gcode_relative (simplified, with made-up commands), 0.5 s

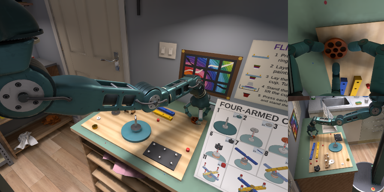R 725 -4 26, 0 0 -100, -97 25 0, 55, tips 0 -35 140, 31 18 141, -31 18 141. Base. Camera 115 -361 547, 51 70 -50, 80 -59 -1

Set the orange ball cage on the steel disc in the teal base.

G91 G1 X-0.2 Y-0.5 Z-13.4 A-0.5 B0.2 C0.0 S55.3
